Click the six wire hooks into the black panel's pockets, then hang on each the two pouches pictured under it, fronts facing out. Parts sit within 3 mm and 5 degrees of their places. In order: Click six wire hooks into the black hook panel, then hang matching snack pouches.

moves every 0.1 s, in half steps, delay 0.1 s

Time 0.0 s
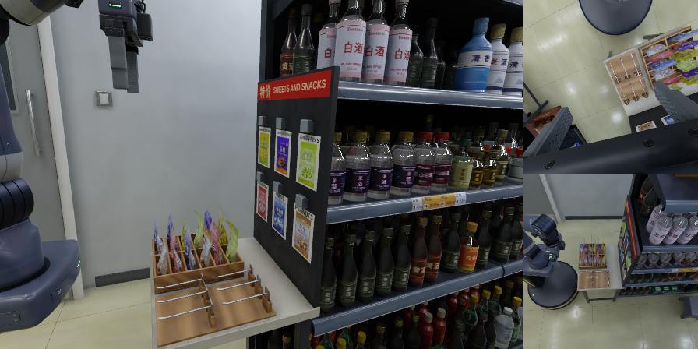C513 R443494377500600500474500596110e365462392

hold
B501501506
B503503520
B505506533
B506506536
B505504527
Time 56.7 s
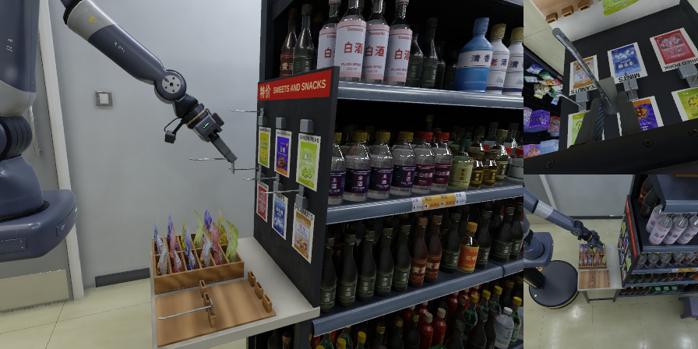C513 R486529434562577518467505594021e387430405

R545408529506492502500
R549408520
R552410512503500500500
R555412512
R556420515500500500500
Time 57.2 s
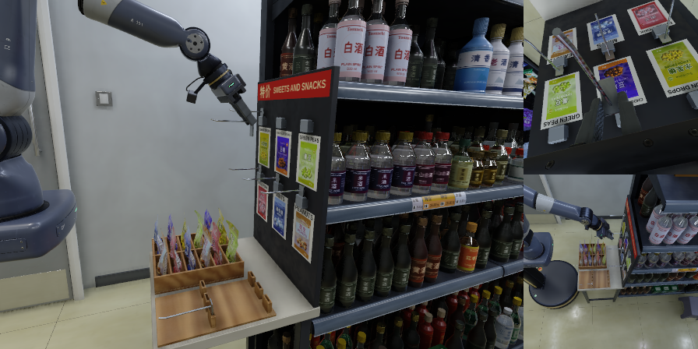C513 R499504441559577524463500593021e389430406

R556438525
R554460531
R544478531
R533488526
R517494514
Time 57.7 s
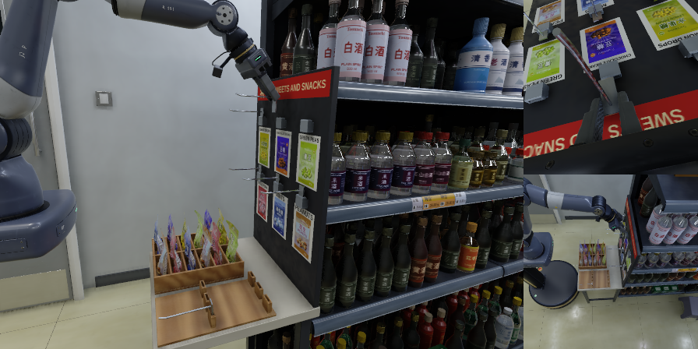C513 R513492449559577524463500593021e400435410

R505498503
hold
hold
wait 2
R498498496
hold
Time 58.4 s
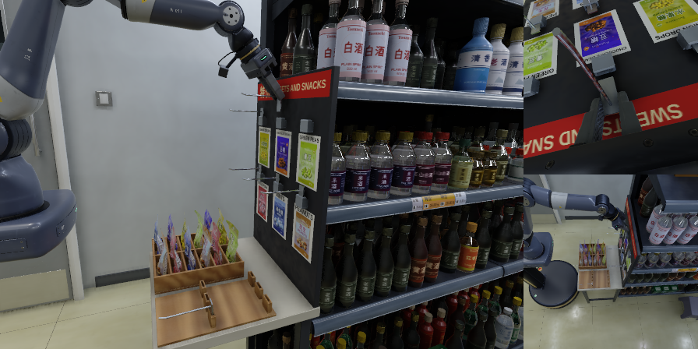C513 R515492450559577524463500593021e400436411

hold
hold
R502508501
R508516503
R506520502
R502518501500502500500
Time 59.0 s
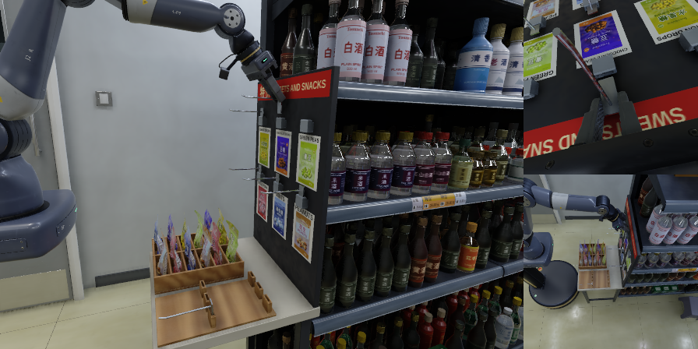C513 R516494450559577524463500593021e402436411

R498518499
R498520499
R498528496
R497532498
R497532498
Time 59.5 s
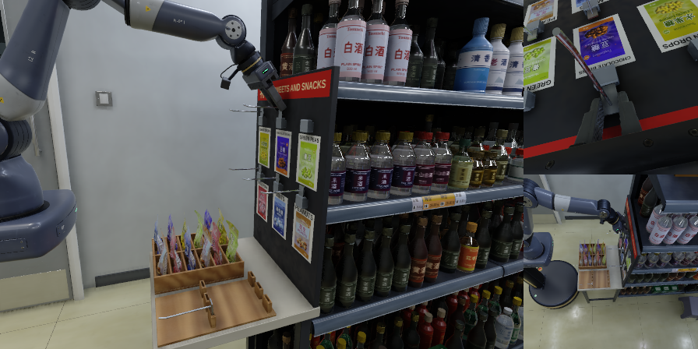C513 R517501451560577523464500593021e403437412

R497530498
R497530498
hold
R497518498
R495508497
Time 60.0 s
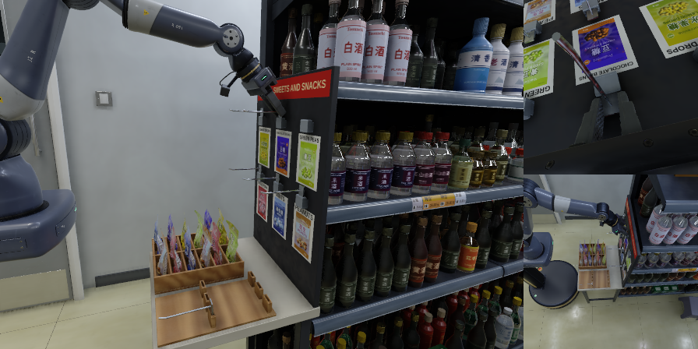C513 R517503451562575524464500593021e403437412

R495498497
R495490497
R497488498
hold
hold
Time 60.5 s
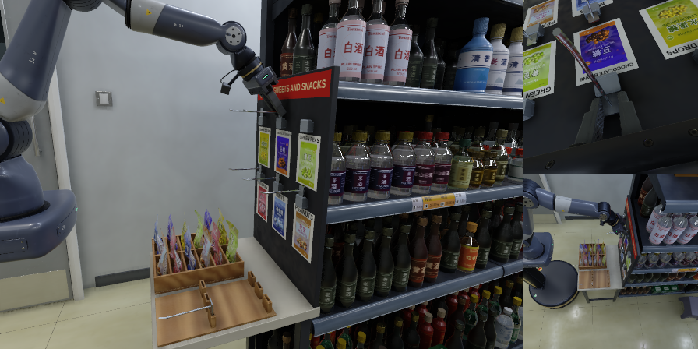C513 R517503451559577523464500593021e403438412

R497488498500500500513
hold
hold
hold
R491496496
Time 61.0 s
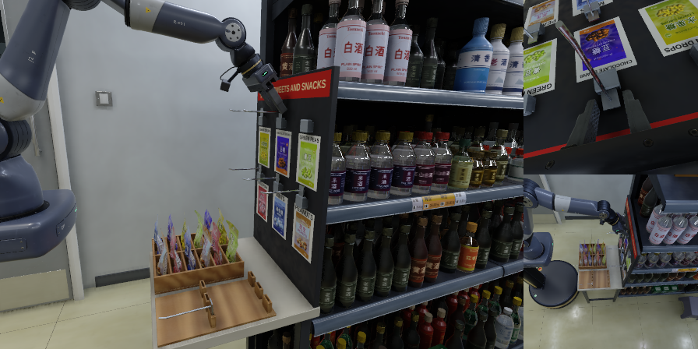C513 R516501451559577523464500593034e403437412

R480482491
R478478490
R487488494
hold
hold
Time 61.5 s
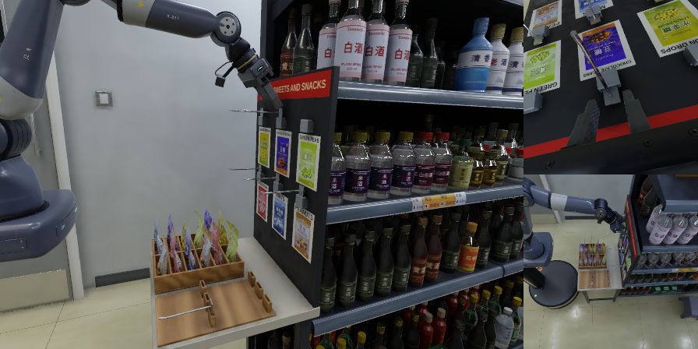C513 R513498449559577523464500593034e400435410

hold
R477498491
R454496482
R431492473
R418492467
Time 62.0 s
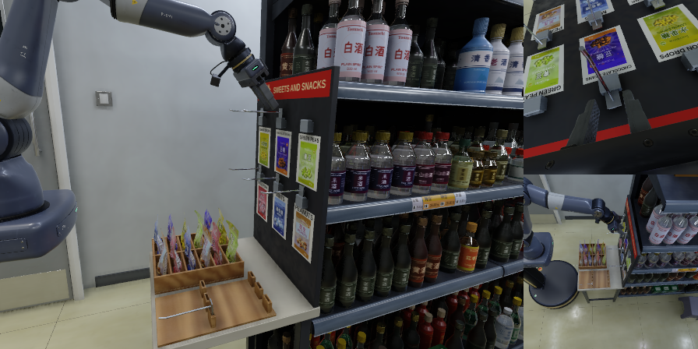C513 R507498447559577523464500593034e392432408

R410494464
R413498464
R429514462
R448534459
R470558452500500500500
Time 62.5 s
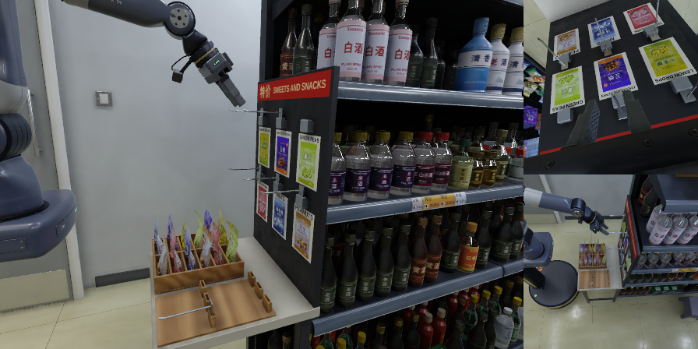C513 R485499437559577523464500593034e373426401

R482574449
R489582446500500500500
R489582446
R489582443494504501500
R489582443487510501500
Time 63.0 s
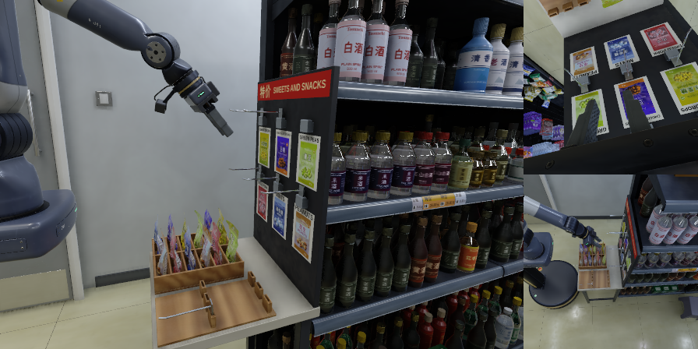C513 R481520422560577523464501593034e378427400

R491570450483514500500
R492558455483514496500
R492560455489512492500
R493566451492508490500
R497552456497504490500
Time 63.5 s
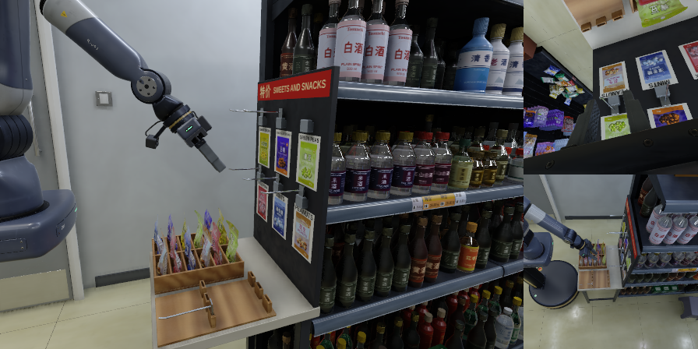C513 R479539410564576507474513596034e389430400

R498530474502500494500
R496518488505496496500
R495516489508494496500
R498520486508494496500
R498526482510490500500
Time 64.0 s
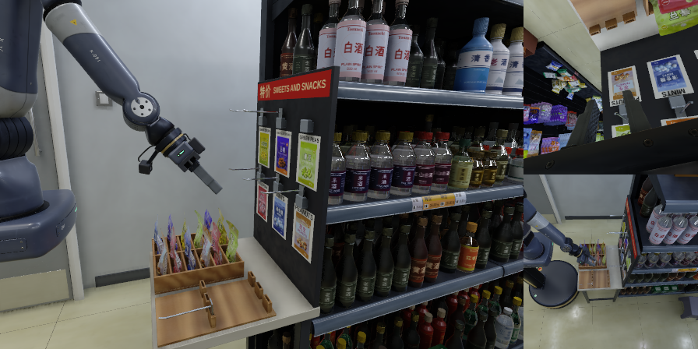C513 R478547404568572510473512596034e396433397

R492540477512488504500
R487562466513488509500
R487576456509490511500
R487582449504494508500
R487584449500496503500
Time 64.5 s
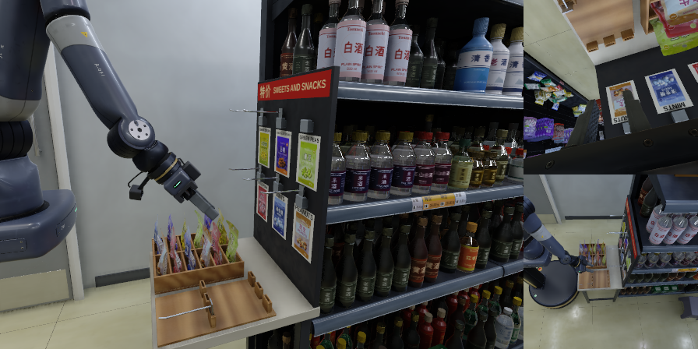C513 R476563395562575524464500593034e411442386

R489586453500498500500
R491586460
R495586472
R497586483
R499580494
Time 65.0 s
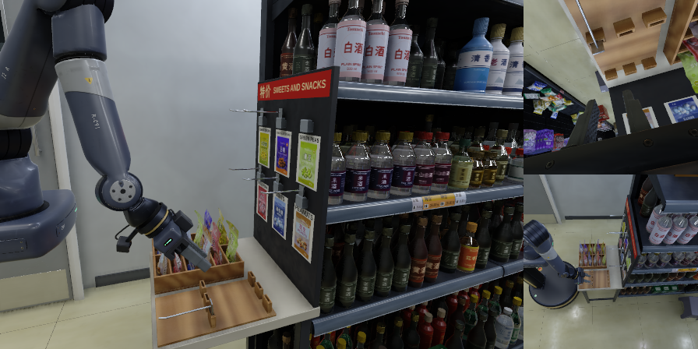C513 R474586385562575525463500593034e429461374

R500568500
R500552500
R500532500
hold
R497502500
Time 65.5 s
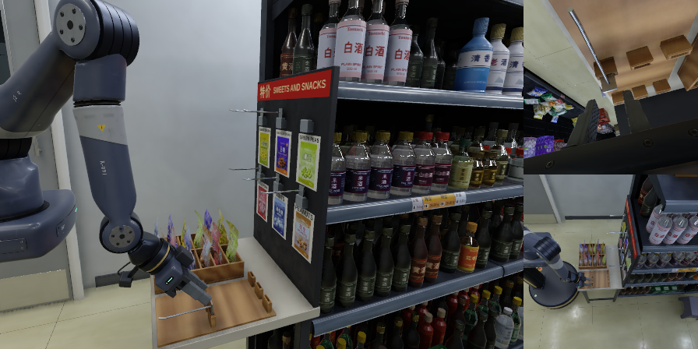C513 R474601385562575525463500593034e436473372

hold
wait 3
R500500503
hold
hold
R500498500
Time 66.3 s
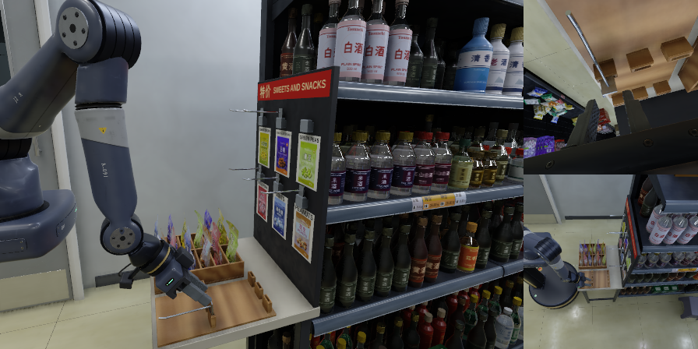C513 R474601385562575525463500593034e436473372

hold
R500500500
R505514503
R513530506
R514536505
R508532503
R502520501
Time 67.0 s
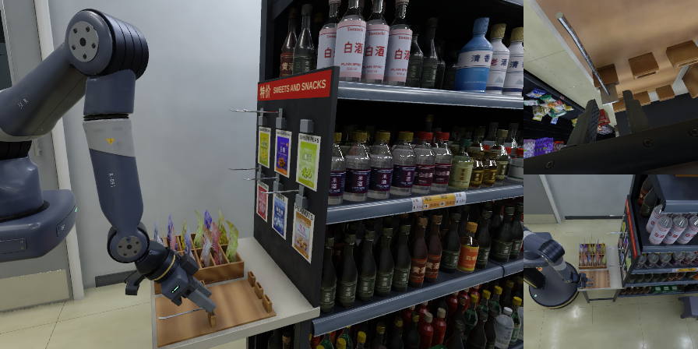C513 R477607386561575525463500593034e439478373

hold
hold
R498498499500500500478
hold
hold
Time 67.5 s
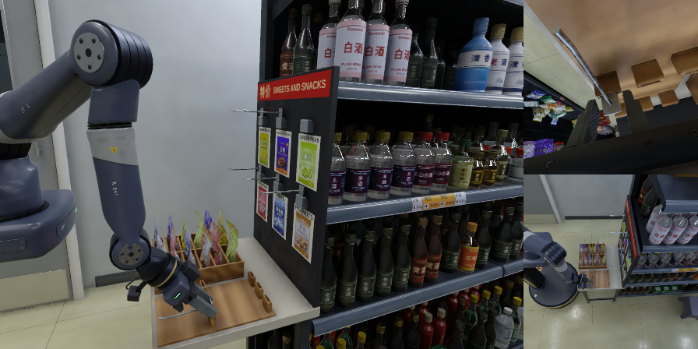C513 R477609386561575525463500593026e441481372

hold
hold
hold
R500478500
R500456500
R499440502
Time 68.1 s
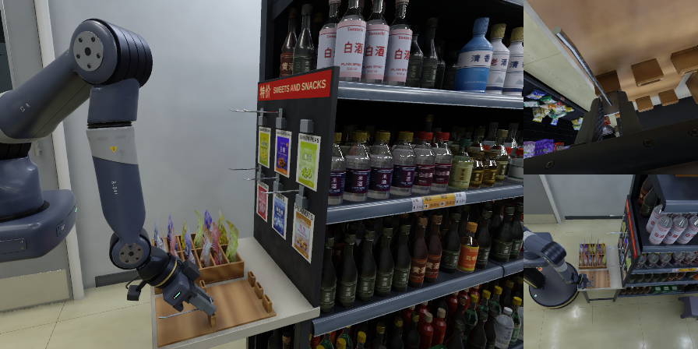C513 R477606386561575525463500593021e439476373

R500432503
R505418506
R510408510
R517406517
R524410524
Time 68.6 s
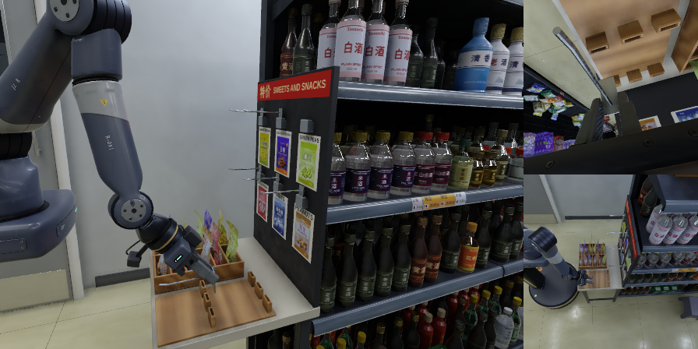C513 R479585388561575525463500593021e426456379

R529412525498502499500
R530412526498504496500
R530416523494508491500
R528422519489512488500
R524434514485514490500
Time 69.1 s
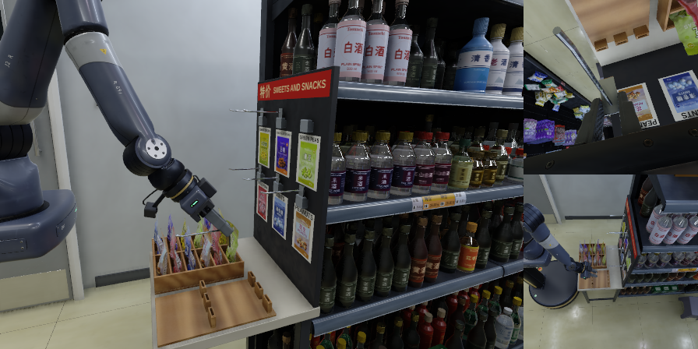C513 R487562395566573519467505594021e412442390

R519444511483516496500
R516448511484514501500
R515448510485510507500
R508464506492506511500
R503480507498500513500
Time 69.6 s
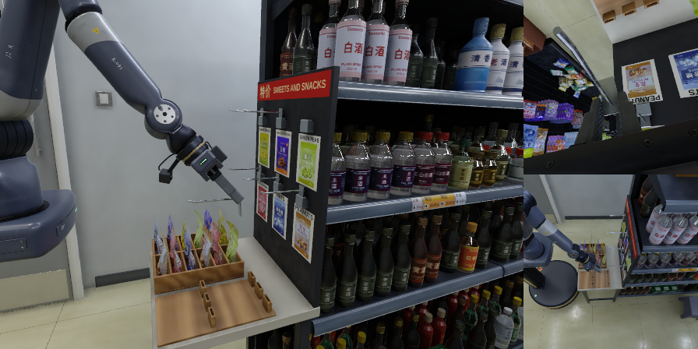C513 R492547398567574500479519596021e402435398

R503486507502496514500
R503484510505494513500
R505480511509490511500
R507470515516486509500
R515452520522484500500
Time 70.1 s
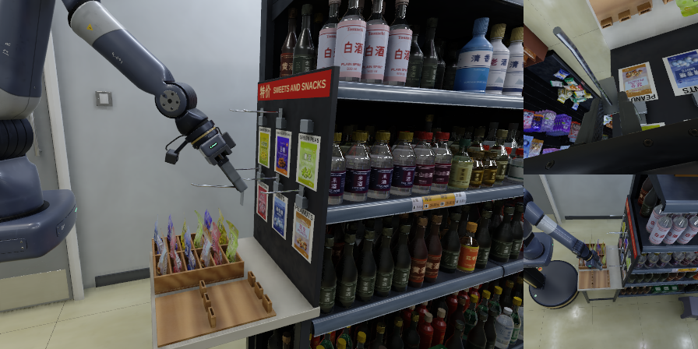C513 R493543400558581504473514595021e400435397

R526432526523484492500
R535418527516490491500
R539412525507496493500
R543408523
R542410520
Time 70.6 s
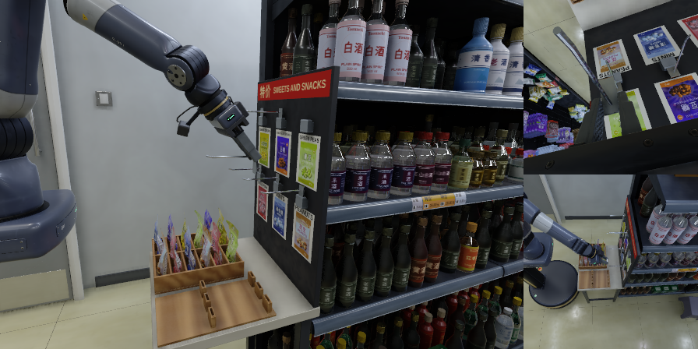C513 R502522407560577523463500593021e395432396

R543410518
R548412519
R551418518
R555426519
R557446520
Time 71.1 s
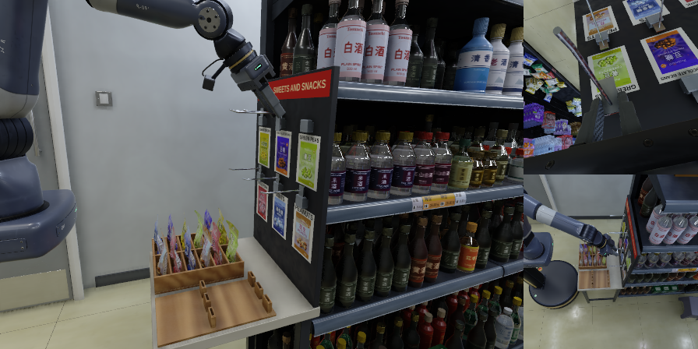C513 R515499413560577523464500593021e399434398

R557464523
R548480519
R532490513
R515496506
hold
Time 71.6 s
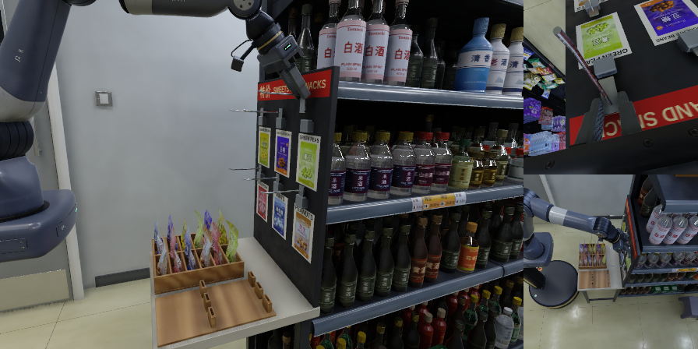C513 R527492417559577523464500593021e408439400

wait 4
R497498498
hold
hold
R498500499
R503508502502500501500
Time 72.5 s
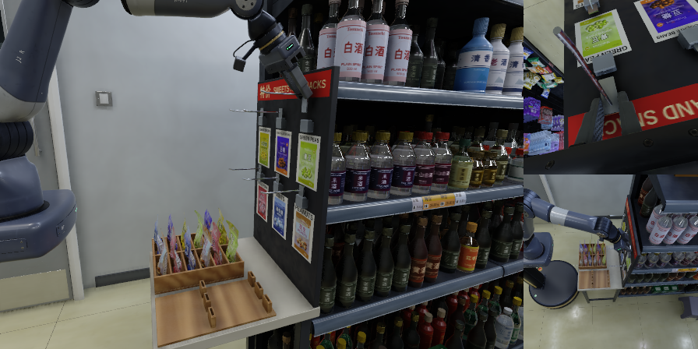C513 R528492418560577523464500593021e409439400

R508516503
R506518502
R500516500
R497518500
R498522499
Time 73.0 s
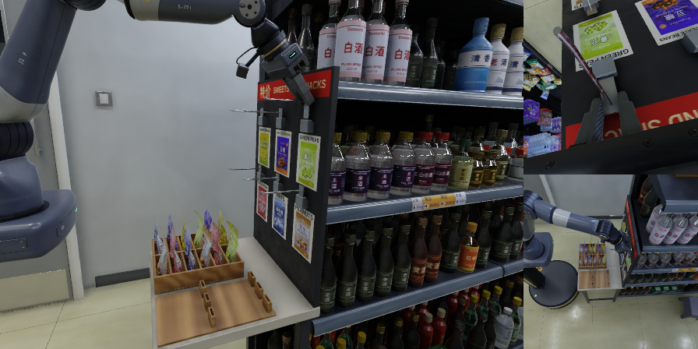C513 R529497418559577524464500593021e411441400

R497528498499500502500
R497532498
R497532498
R497530498
R496530499
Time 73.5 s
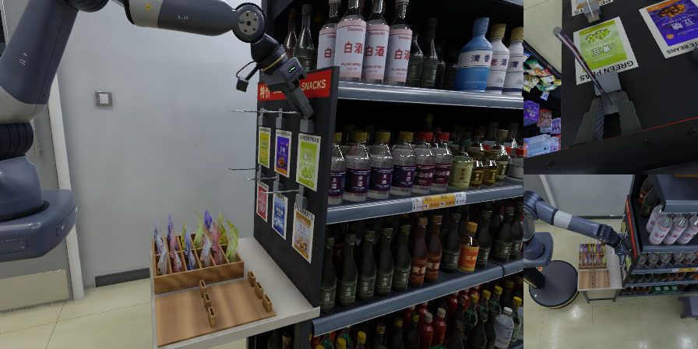C513 R529502418561576524463500593021e411441400

hold
R497518498
R497508498
R497498498
R497490498
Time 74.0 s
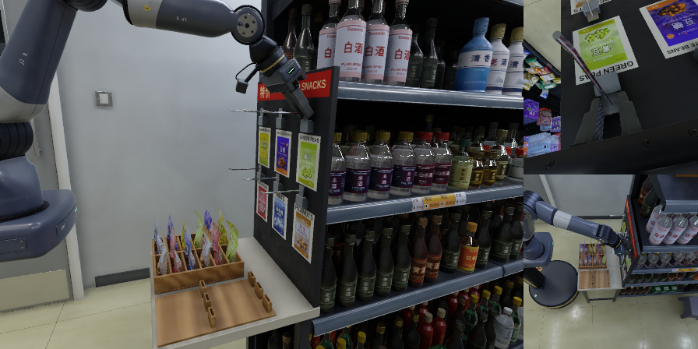C513 R529503418560576524463500593021e412441400

hold
R497488498
hold
hold
R497488498501500498513
hold
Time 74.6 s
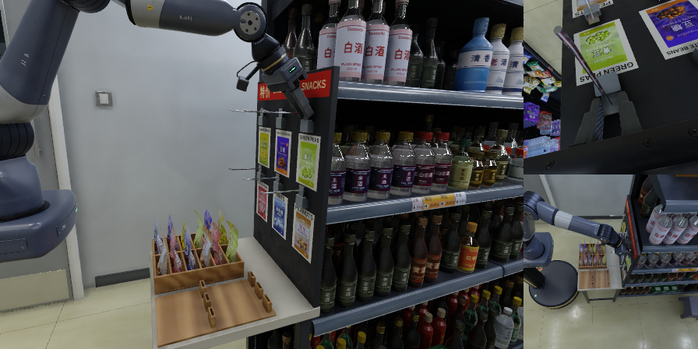C513 R529503418559578523463500593021e412441400

hold
hold
R491498499
R479482492
R477478491
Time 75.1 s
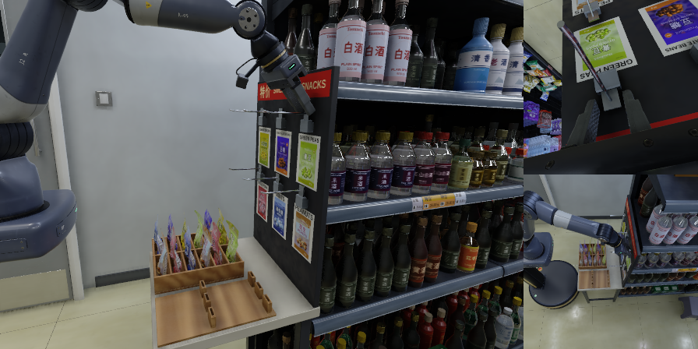C513 R528500418559577524463500593034e409440400

R486488495
hold
hold
hold
R471498489
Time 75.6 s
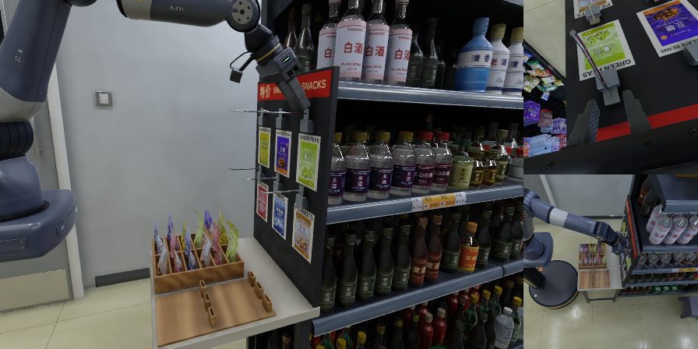C513 R526498417559577524463500593034e408439400

R443494477
R418490467
R405494465
R400498469
R402504473497498500500
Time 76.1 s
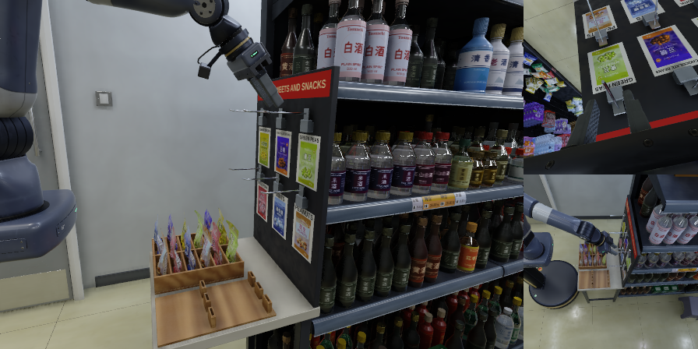C513 R507497410559577524463500593034e393432397

R418520489488488504500
R436534504481476506497
R444546517478472507500
R449550521477472506500
R448552522477470506500
